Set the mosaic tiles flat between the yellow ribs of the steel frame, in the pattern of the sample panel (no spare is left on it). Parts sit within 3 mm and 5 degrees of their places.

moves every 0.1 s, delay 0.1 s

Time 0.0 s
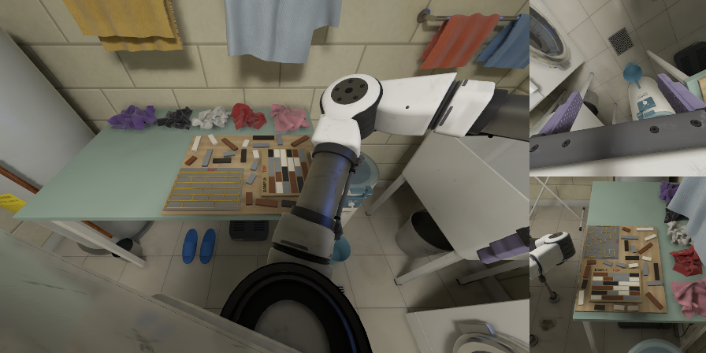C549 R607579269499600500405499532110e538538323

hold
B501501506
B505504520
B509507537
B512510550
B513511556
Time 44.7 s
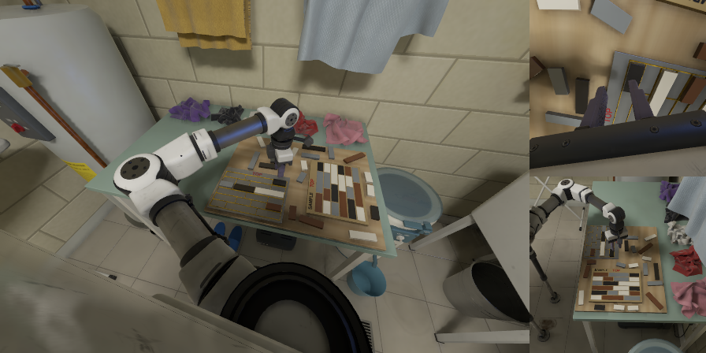C549 R514621362500600499524499403032e440570309

R515499529500481500500
R514499528500482500500
R514500528501482500500
R514501528501482500500
R514501528501482500500
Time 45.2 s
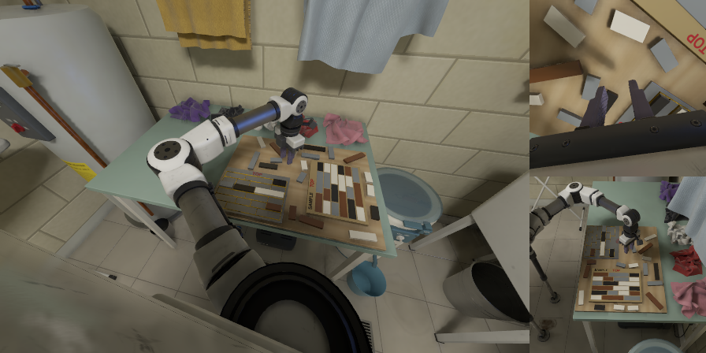C549 R522621377500600499556499417032e452568320

R514502528500482500500
R514502528500482500500
R514503528500482500500e527504515
R514504528501482500500
R512507524501483500500
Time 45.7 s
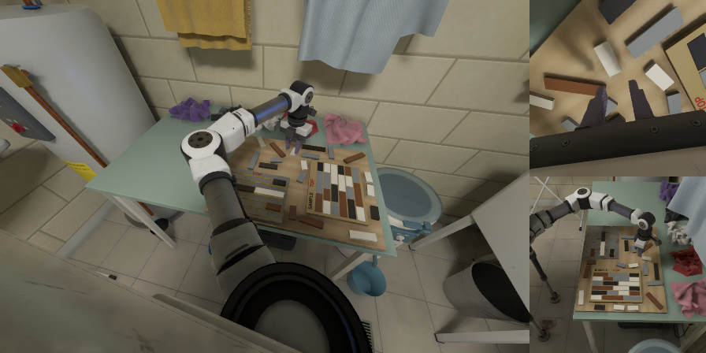C549 R530622394500600498583499444032e469569330

R509507518501485500500
R505504509500491500500
R502501503500497500500
hold
hold
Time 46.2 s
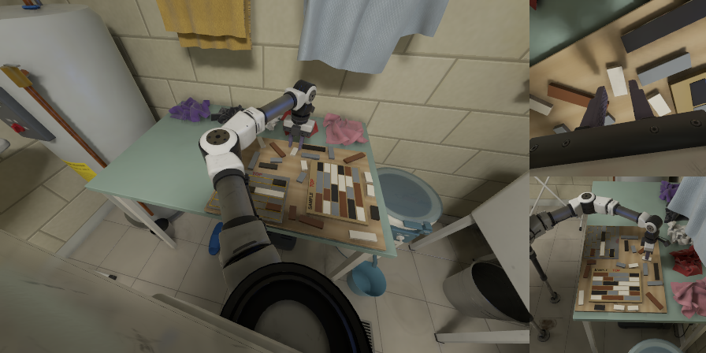C549 R533624399500600498590499457032e474569332

R500509500
R500517500
R500516500
R500509500
R500503499
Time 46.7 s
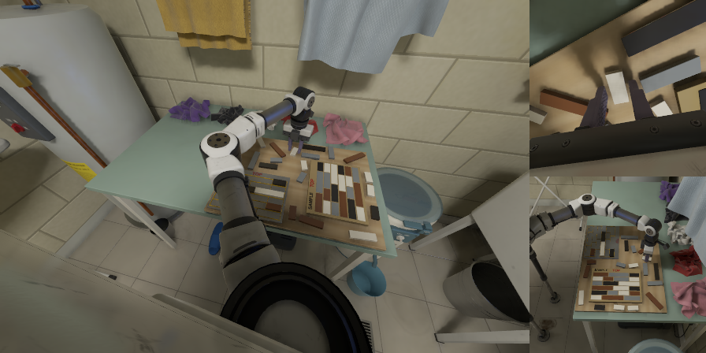C549 R533630399500600498590499457032e474572332

hold
R500500500
hold
R500500500500500500468
hold
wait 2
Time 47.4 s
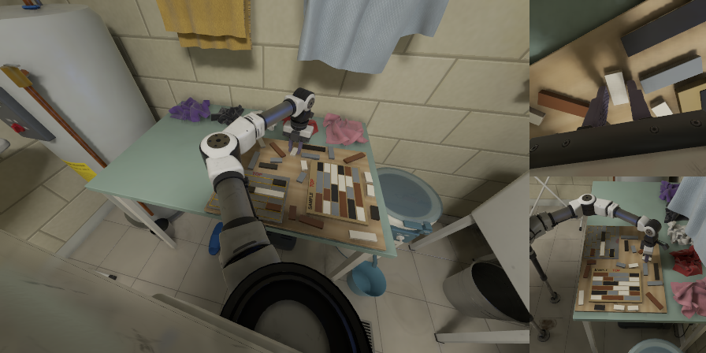C549 R533630399500600498590499457022e474572332

hold
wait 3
R500490500
R499480499500501500500
R495479491500507500500
R490486482500513500500
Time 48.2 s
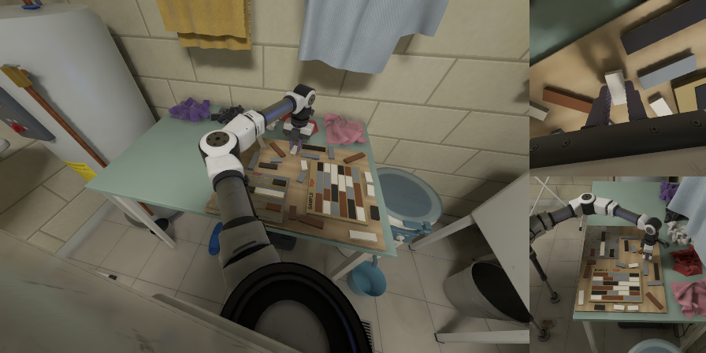C549 R533626399500600498590499456022e474570332

R485491474500516500500
R482492469500518500500
R481494467500518500500
R481496466499518500500
R481498465499519501500
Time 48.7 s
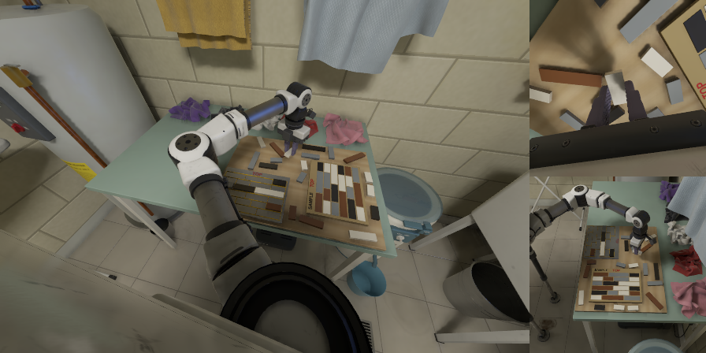C549 R525620385500600500573500432022e459567324

R481499465499519501500e471505479
R481499466499518500500e472506478
R481500466499518500500
R481501466499519500500
R481501466499519500500
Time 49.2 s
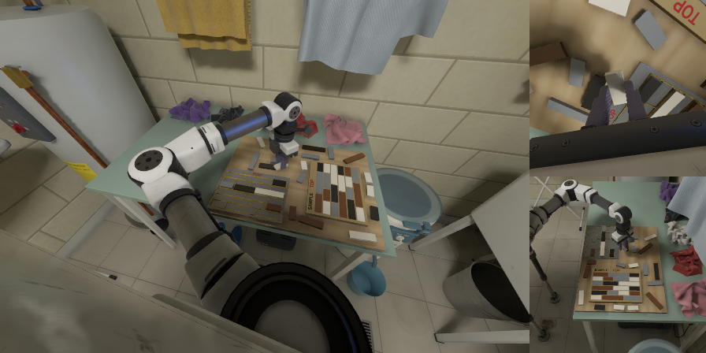C549 R513620364500600500542500409022e440569310

R481502466499518500500
R481502466499518500500
R481502466499518500500
R481502466499519500500
R481503466499519500500
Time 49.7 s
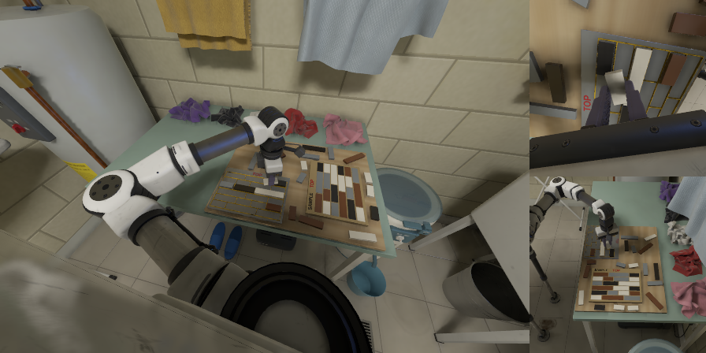C549 R504621348500600500512500401022e430571297

R481504467499518500500
R484505472499517500500
R488505478499515500500e490511478
R493503488500509500500e496508488
R498501496e499501496
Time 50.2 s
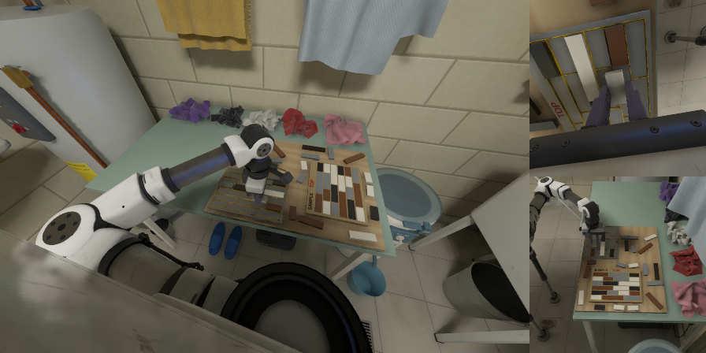C549 R495623332500600499478499402022e422575281

hold
hold
R500506501
R499511500
R499511500
